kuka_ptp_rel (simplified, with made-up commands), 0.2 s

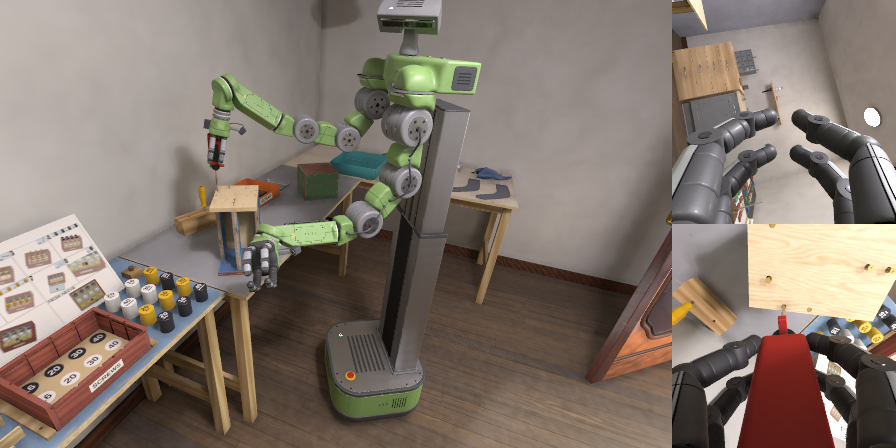R joints -9 38 53 33 123 142 34, 675 -110 1220, 24 1 -97, -14 99 -2, 34, tips 18 -25 145, 18 25 145, -18 26 146, -18 -24 145. L joints 16 -2 34 63 56 81 55, 501 562 1173, 8 97 21, 17 -22 96, 11, tips 18 14 147, 18 -14 146, -18 -14 147, -18 14 146. Torso joints 833. Base. Camera 459 1170 1620, -17 -87 -47, -98 16 5

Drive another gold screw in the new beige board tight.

R: PTP_REL {A1 0.00, A2 -0.37, A3 0.26, A4 0.15, A5 -0.06, A6 0.08, A7 -0.06}
R: GRIP(19.6)
L: GRIP(11.7)
